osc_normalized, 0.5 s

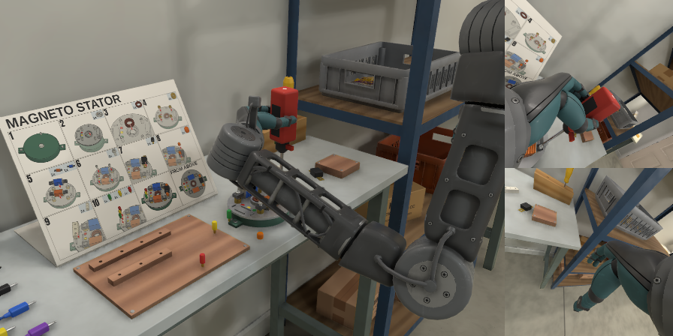R 384 -31 109, 0 0 -100, 100 0 0, 86, tips 15 -4 125, 24 97 125, 6 98 125, -10 40 66. L 415 422 221, 38 -92 -11, -92 -38 0, 35, tips 15 -21 124, 20 -71 125, 4 -71 125, -13 -72 121. Base. Camera -473 733 529, 88 -25 -41, -27 -96 1

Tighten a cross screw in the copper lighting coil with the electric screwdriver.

[0.000, 0.000, 0.000, 0.000, 0.000, 0.000, -0.80, 0.000, 0.000, 0.000, 0.000, 0.000, 0.000, 0.000, 0.000, 0.000, 0.000, 0.000, 0.000, 0.000, -0.004, -0.057, -0.010, -0.004, 0.000, 0.57, 0.000, 0.000, 0.000, 0.000, 0.000, 0.000, 0.000, 0.000, 0.000, 0.000, 0.000, 0.000, 0.000, 0.000, 0.000]
